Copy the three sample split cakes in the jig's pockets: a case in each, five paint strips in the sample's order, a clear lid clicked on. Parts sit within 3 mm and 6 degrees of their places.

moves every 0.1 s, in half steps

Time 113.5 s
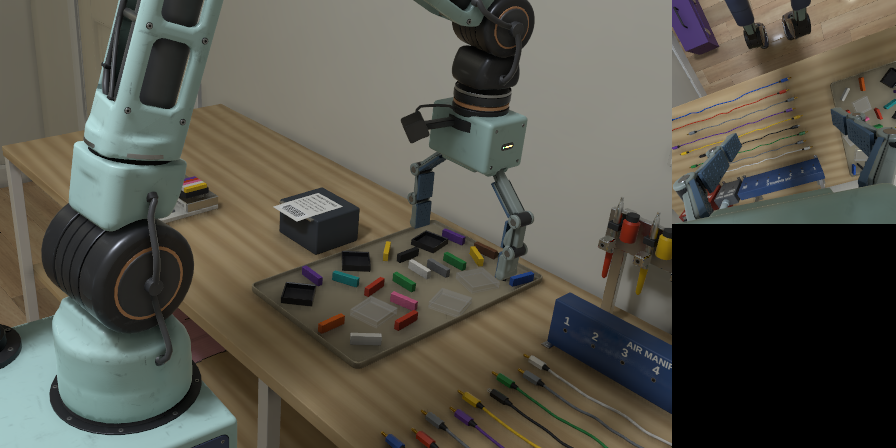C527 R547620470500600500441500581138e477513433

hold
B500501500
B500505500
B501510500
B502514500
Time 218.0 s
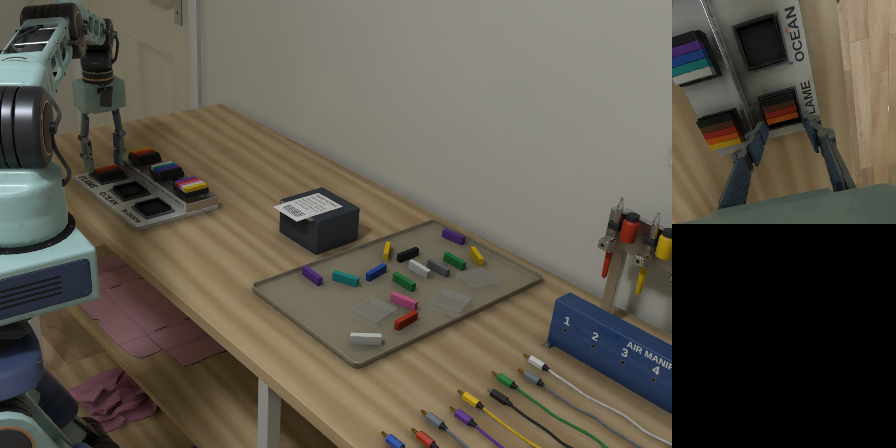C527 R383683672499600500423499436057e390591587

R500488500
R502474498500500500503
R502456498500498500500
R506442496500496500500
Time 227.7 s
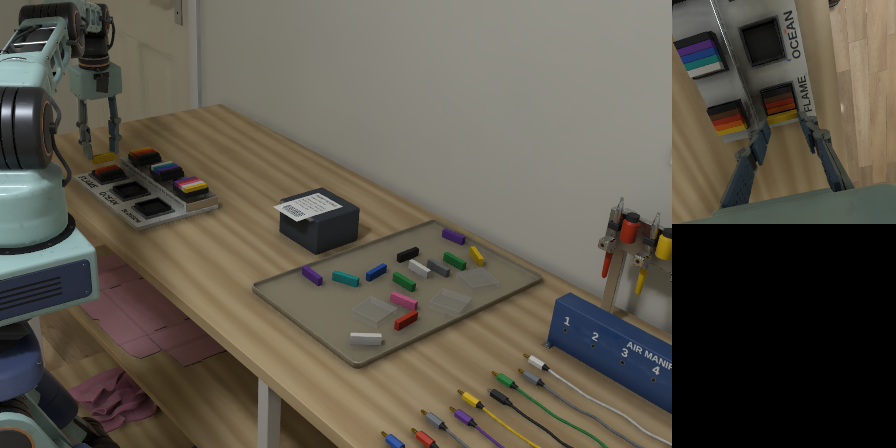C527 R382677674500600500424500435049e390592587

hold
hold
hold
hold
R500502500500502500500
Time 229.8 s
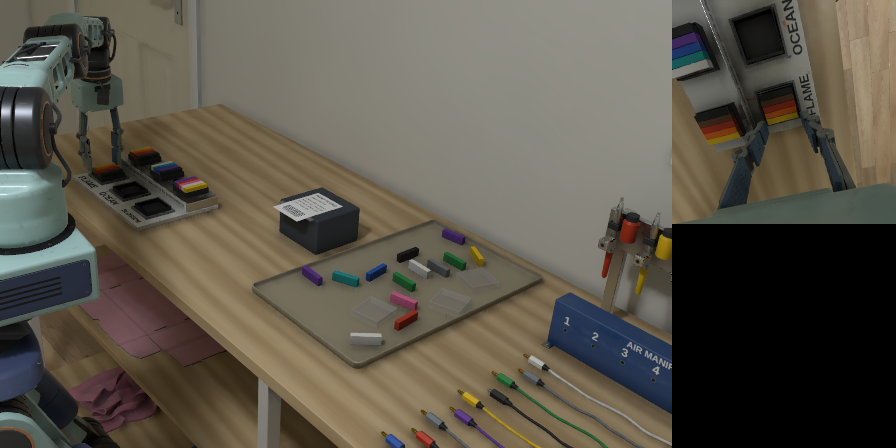C527 R382683674500600499423500437057e390600588

hold
hold
hold
hold
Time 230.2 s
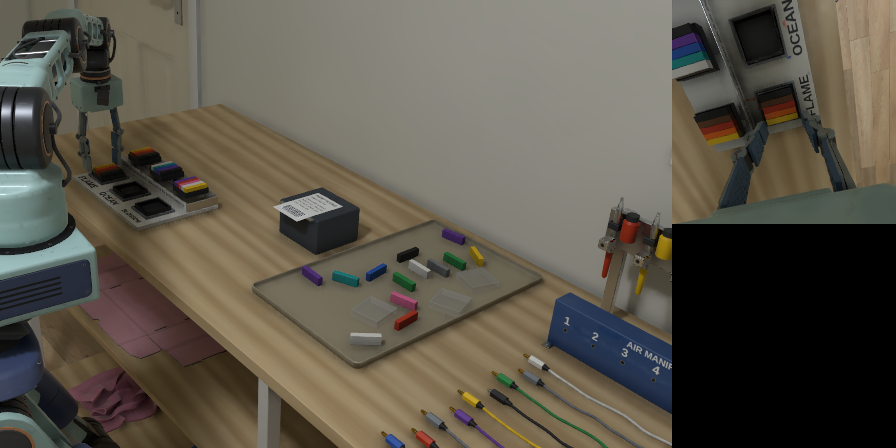C527 R382683674500600500423500436057e390597588

hold
R500488502
R502474500500500500503
R506456498
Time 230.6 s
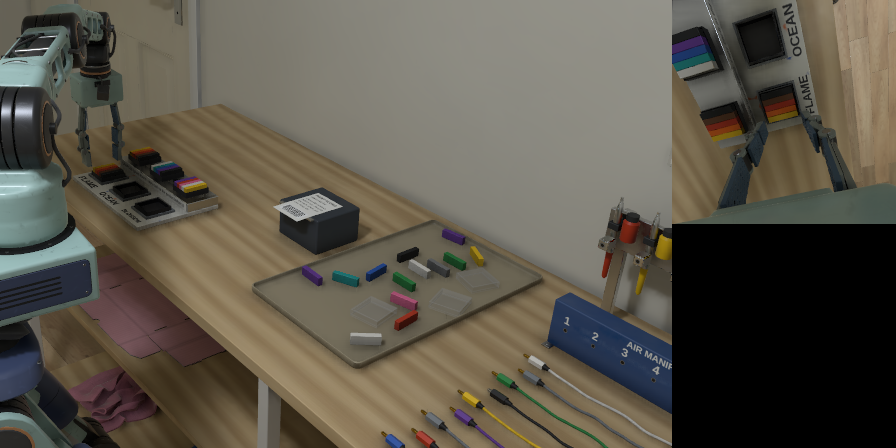C527 R382679674500600500423500436060e390595588

R514444494
R538440484
R564446470
R586462462e526402476
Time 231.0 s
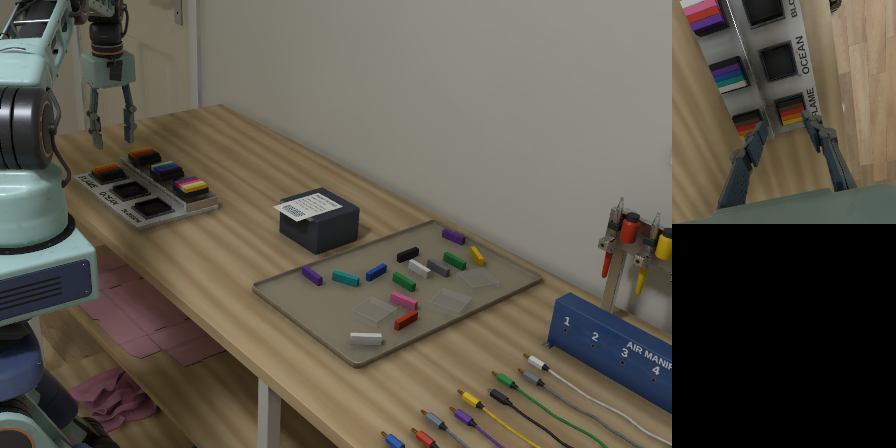C527 R392667669500600500423500436060e393576585

R594482458e532424478
R600494456
R598498456
R598500456
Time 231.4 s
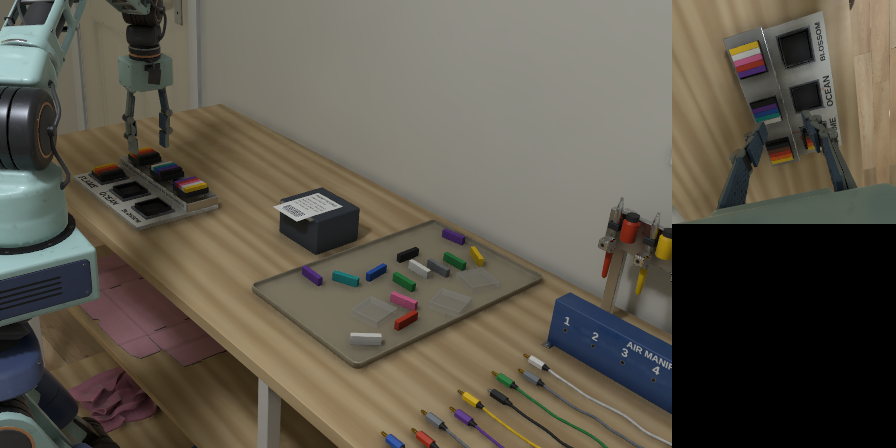C527 R414666659499600500423500436060e402561580

R598500456
R598500456
R600500456
R600500456
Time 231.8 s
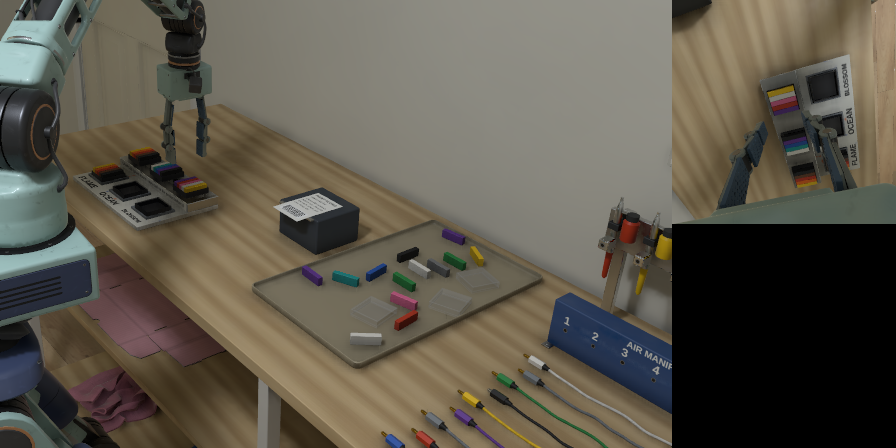C527 R436666649499600500423500436060e413554576

R600500456
R598500456500498498500e540486484
R598500454
R598500456
